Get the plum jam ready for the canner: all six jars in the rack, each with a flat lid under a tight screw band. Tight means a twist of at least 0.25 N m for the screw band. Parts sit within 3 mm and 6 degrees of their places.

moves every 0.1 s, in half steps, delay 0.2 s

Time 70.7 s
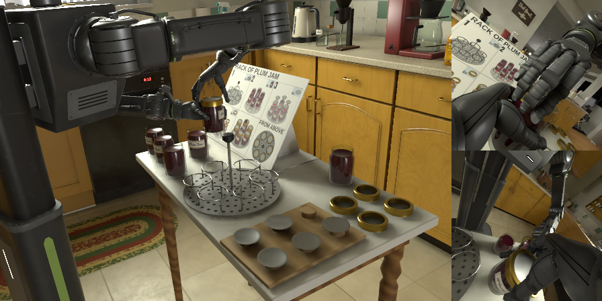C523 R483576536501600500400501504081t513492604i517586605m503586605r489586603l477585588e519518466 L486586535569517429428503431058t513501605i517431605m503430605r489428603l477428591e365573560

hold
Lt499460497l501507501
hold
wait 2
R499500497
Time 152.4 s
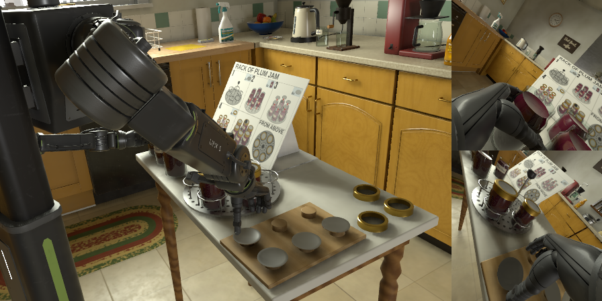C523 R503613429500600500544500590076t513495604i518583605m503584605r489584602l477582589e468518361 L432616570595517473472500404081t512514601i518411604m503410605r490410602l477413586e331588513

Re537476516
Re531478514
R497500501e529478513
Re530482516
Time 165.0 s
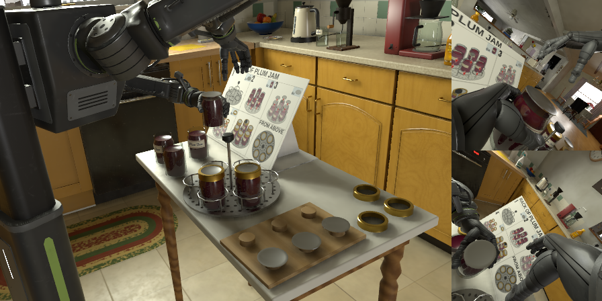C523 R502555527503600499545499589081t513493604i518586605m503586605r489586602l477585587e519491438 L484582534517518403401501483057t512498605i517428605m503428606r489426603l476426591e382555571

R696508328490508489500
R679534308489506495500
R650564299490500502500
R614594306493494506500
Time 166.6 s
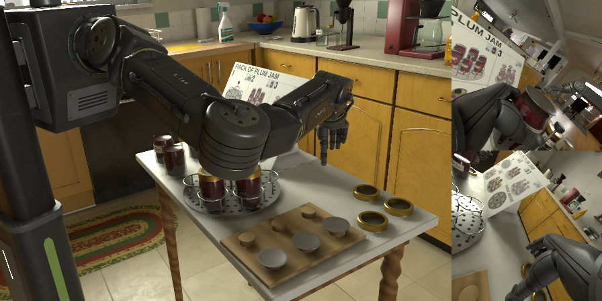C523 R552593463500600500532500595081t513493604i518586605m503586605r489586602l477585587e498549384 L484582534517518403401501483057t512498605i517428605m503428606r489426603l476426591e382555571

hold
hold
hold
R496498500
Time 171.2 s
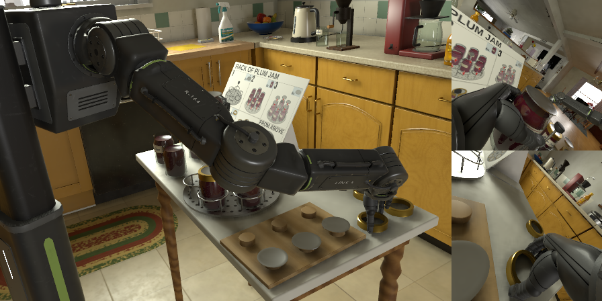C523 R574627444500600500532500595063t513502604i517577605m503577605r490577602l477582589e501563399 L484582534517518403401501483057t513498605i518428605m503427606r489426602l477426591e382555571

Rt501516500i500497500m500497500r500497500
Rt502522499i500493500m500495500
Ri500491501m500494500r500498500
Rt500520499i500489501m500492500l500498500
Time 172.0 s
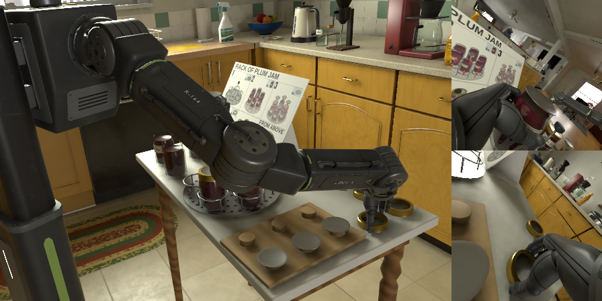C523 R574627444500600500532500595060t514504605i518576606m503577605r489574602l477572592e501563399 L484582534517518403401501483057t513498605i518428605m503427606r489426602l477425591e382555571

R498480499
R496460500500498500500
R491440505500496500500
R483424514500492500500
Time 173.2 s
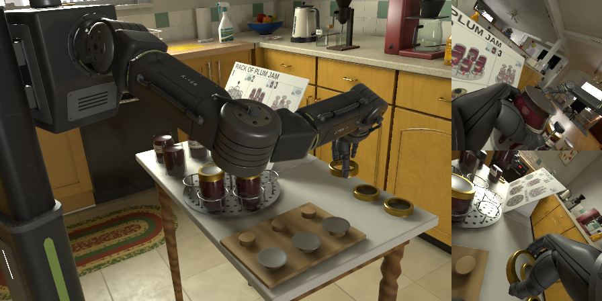C523 R558598461503600502495498600060t513504605i517576606m503577605r489573602l477572592e503551390 L484582534516518403401501483057t512498605i518428605m503427606r489426602l476425592e382556571

R381420611507406499500e555464559
R381422611509406500500e554486581
R380428613511406500500e553498598
R381430616511406500500e558478611
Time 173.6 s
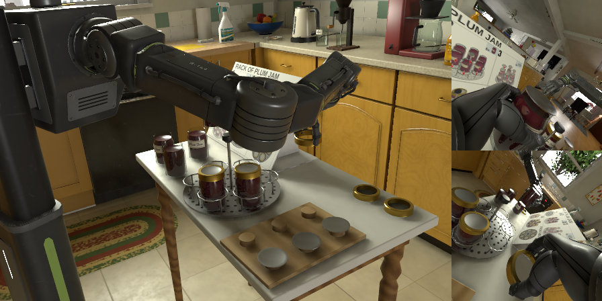C523 R541585479503600506450496587060t513504604i518576606m503577605r490573602l477572592e510544395 L484582534517518403401501483057t512498605i518428605m503427606r489425602l477425591e382555571

R380434618511406500500e562450621
R380434620510408502500e561422634
R380436620508412501500e553408648
R380438620508416501500e539402659
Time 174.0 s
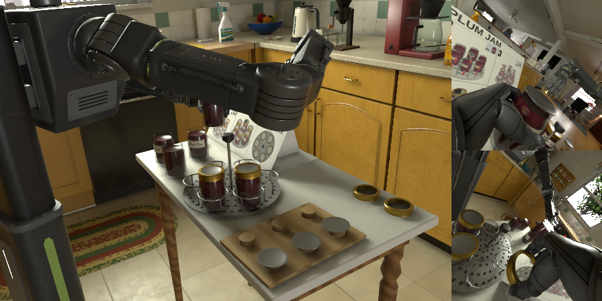C523 R525576494499599511418493557060t513504604i518576606m503577605r490573602l477572592e518541410 L484582533517518403401501483057t512498605i518428605m503427606r489425602l477425591e382555571

R380442620506422501500e522400667 Ll500507502
R381446622505430502500e503404676 Le502498501
R383454617505440502500e484414674
R391462609504450502500e470430657
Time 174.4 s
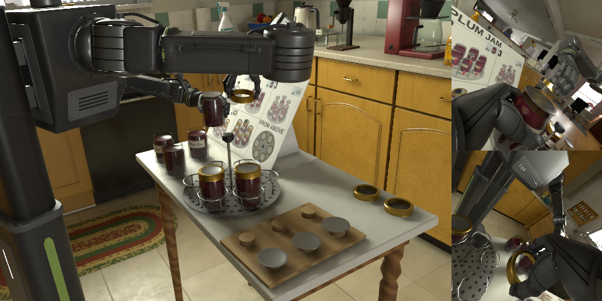C523 R503566515491599513401489510060t513504604i518576606m503577605r490573602l477572592e525528433 L484582534517518403401501483057t512498605i518428605m503427606r489425602l477425592e382556571

R413482584504466502500e468450622
R440500557e474470585
R466508529e485490544
hold
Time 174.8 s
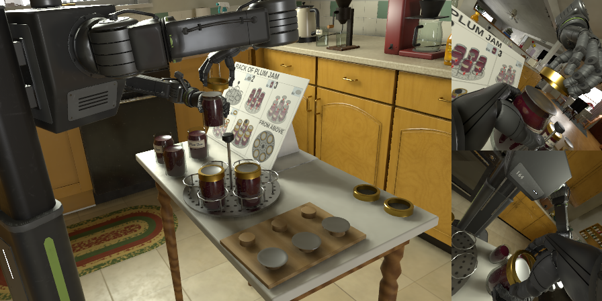C523 R488561531486598512402488484060t513504604i518576606m503577605r490573602l477572592e522516458 L484582534517518403401501483057t512498605i518428605m503427606r489425603l476425592e382555571

hold
Lt500459495l502506501
hold
Rt501520499i499491500
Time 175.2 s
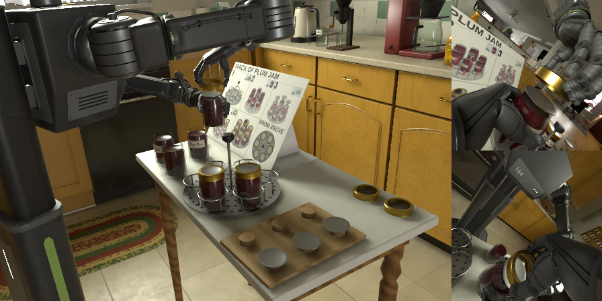C523 R485563534486598512402488482060t513504604i518576606m503577605r490573602l477572592e520515463 L484582534517518403401501483057t512498605i518428605m503427606r489425603l476425592e382555571

R498498499
hold
R498500499
R496506498
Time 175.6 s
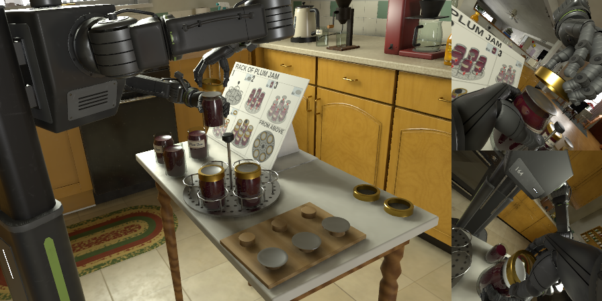C523 R485563534486598512402488482060t513504604i517576606m503577605r490573602l477572592e520515463 L484582534517518403401501483057t512498605i518428605m503427606r489425602l477425591e382555571

R495510496499500497500 Lt501459495i499523497m501513498r500507500l501507502
R495512496
R495514496
R497514497
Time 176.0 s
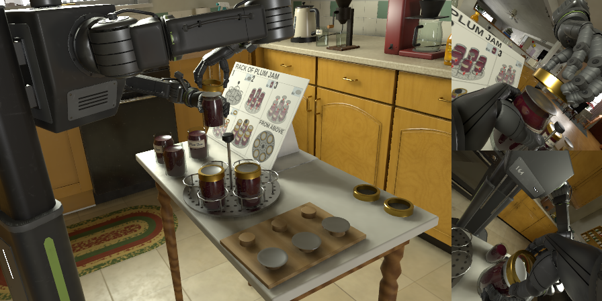C523 R485564534486598512402488482060t513504605i517576606m503577605r490573602l477572592e520515463 L484582534517518403401501483057t512498605i517428605m503427606r489425603l477425592e382555571

R497516497
R497514497
R496512498
R496508500
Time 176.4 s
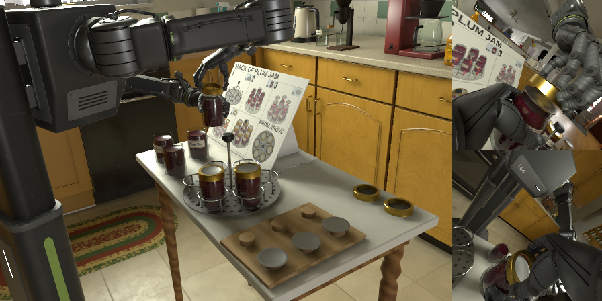C523 R484566534487598512402489482060t513504605i517576606m503577605r490573602l477572592e520516463 L484582534517518403401501483057t513498605i517428605m503427606r489426603l476425592e382555571

R492504503 Ll502506501
R491504505496500494500
R491504505489500486500
R492504503482500481500e483476534
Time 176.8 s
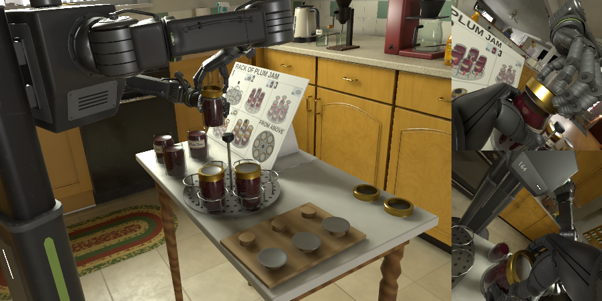C523 R484568534487598512402489482060t513504605i517576606m503577605r490573602l477572592e520517463 L484582534517518403401501483057t513498605i517428605m503427606r489426603l476425592e382555571

R493506501481500479500
R496506500484500482500e481466533
R496506498
R499508497
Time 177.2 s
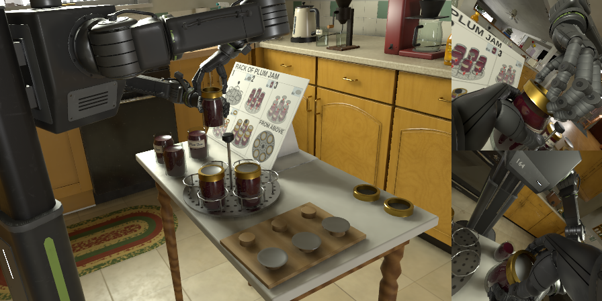C523 R483569535496600503402497483060t514503605i517576606m503577605r490573602l477572592e518514467 L484582534517518403401501483057t513498605i517428605m503427606r489426603l477425592e382556571

R499508497
R499506497
hold
hold
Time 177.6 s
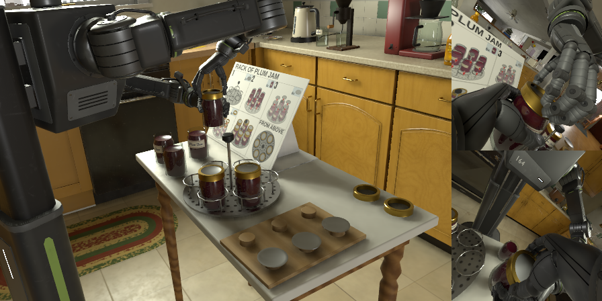C523 R484570534499600500401499483060t514503605i517575605m503577605r490573602l477572592e516512470 L484582534517518403401501483057t512498605i517428605m503427606r489426603l477425592e382555571

hold
R496500498500520500500e504494491 L498496499500490500500
R496500498501544498500 L496498498501478498500
R495500498501576498500 L496496498501462498500e458504506
R495500498501604498500e522470431 L496496498500448500500
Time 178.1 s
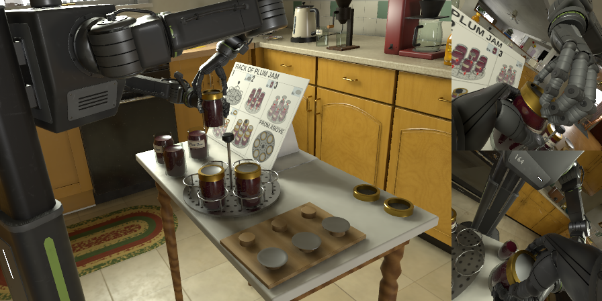C523 R484570535500600500401500487060t513503605i517575605m503577605r490573602l477572592e517511469 L484582534519518403402501481057t512498605i517428605m503427606r489426603l477425592e382556571

R494500499502622501500 L495496498500438500500
R494500499502630501500e506432431 L495498498499434502500
R493500501504634502500 L493498497500432500500
R492500503504630502500e459372489 L493496497500434500500
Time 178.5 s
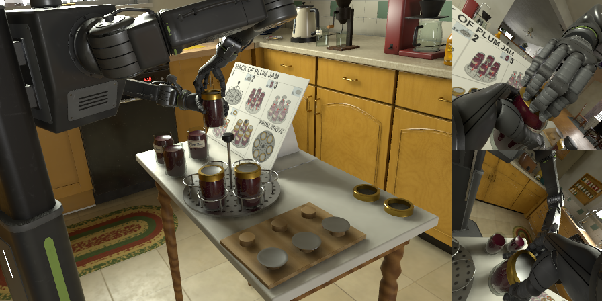C523 R483571535502600500408502539060t513504605i517576605m504577605r490573602l477572592e520507460 L485582534544518412410502456057t512498605i517428605m503427606r488425603l477425592e374558571

R493498501505608502500 L492496499500446500500e464572447
R494496499505582504500t498520498e421370540 L494494499500458500500e477558453
R497498497503560503500e433406538 L495496498500468500500
R497500497501550503500e459450523 L497496497500474500500
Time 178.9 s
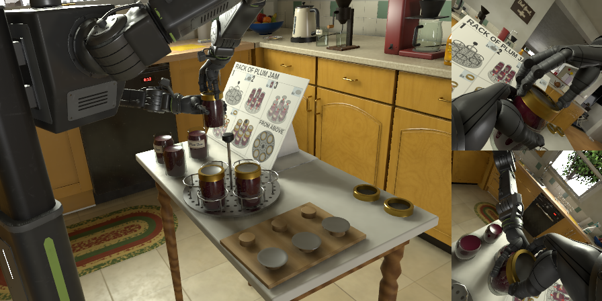C523 R482571536502600500451501587060t514504605i518576605m504577605r490573602l477572592e516490456 L485582535569518430429501430057t512497605i516428605m503427606r488425603l476425592e366567565

R497500497499546502500 L497498497500476500500
R496500498500550500500e534546482 L499496497500474500500
R497500501500572500500e560592478 L497496497500462500500i501524497m500513498l500507502
R500500504503600499500e554598497 L497496497500450500500
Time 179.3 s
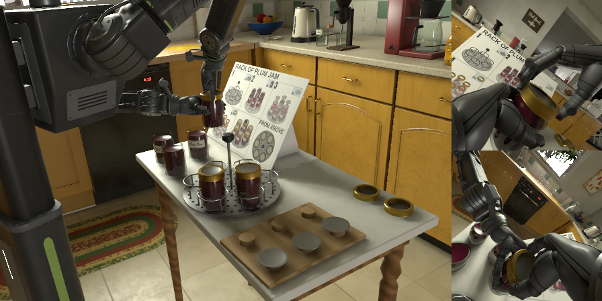C523 R482571535501600500476501597060t512504604i518576605m504578605r490574602l477572592e508479460 L485582535579518441440501420057t512497605i517428605m503427606r488425603l477425591e364574559

R504498506503622499500t502519499i500490500 L497496497500440500500
R507498505505632498500 L497496497501434498500
R504498506503636497500e464508591 L496494498499432497500e537566387
R503500503503636497500e430470609 L495496498498430499500
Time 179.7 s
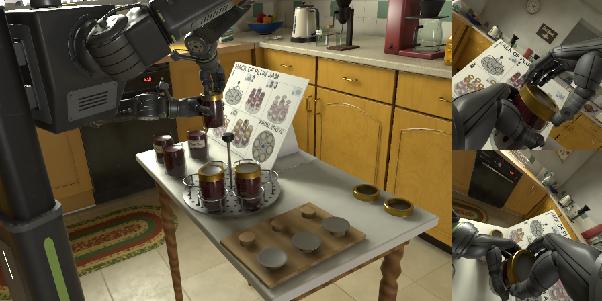C523 R482571536501600499526501597060t512504604i518576605m504578605r490574602l477572592e515491459 L486582535591519462462501408057t512497605i517428606m502427606r488425603l476425592e364582550

R501500503502636496500e393434619 L495496496498430499500
R504500502502634496500e384436610 L495496496498432499500
R504498500502618496500e398454588 L495494496501440498500
R503498497502594496500e421472566 L495494496501452498500e547518414
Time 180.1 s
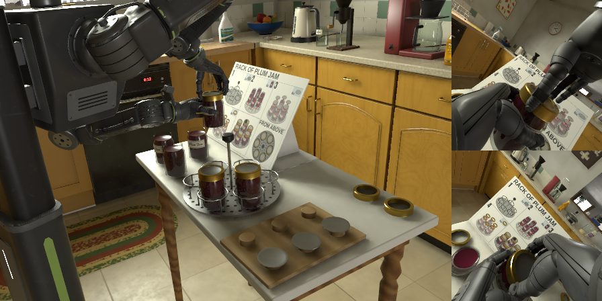C523 R483572537500600499583500556060t513504604i518575605m504577605r490573602l477572592e507489473 L486582536598518497497501400057t512498605i517428606m502427606r488425603l476425592e370592533

R502498496502560496500 L498496495500468500500
L497496497
hold
hold
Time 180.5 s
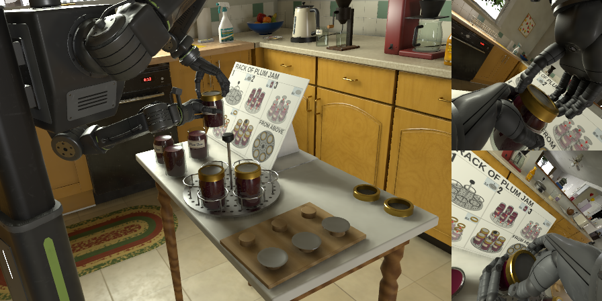C523 R483571537501600500599499510060t514503604i518575605m504576605r490572602l477572592e493482484 L485582537596518522522501402057t512498605i517428606m503427606r489425603l476425592e378596519

hold
Li500523497l501506501
Rt500516499i499494500m500496500
Rt500505500i500498500m500499500r500499500
R498498499499496502500t500499500i500501500m500501500r500501500
R496498498499480502500t500499500i500502500r500502500l500502500
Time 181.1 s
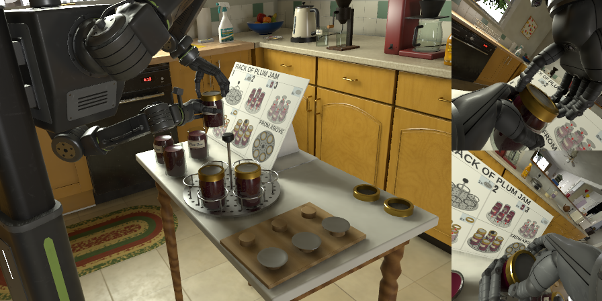C523 R483571537502600500600498507061t514502604i518575605m504577605r490572602l477572592e492482486 L485582537595518524524501403057t512498605i517428606m503427606r489425603l477425592e379596517

R496498498499456502500t500499500i500502500m500502500r500503500l500503500 L499496497498502499500
R495498498500424500500t499499500i500503500m500503500r500503500 L499498497500508500500
R493498495500396500500t499495500i500506500m500506500r500507500l500506498e561504437 L499498497500516500500
R492498494500378500500t498491499i500509500m500508500r500510500l500510496e583520416 L498498499500528500500
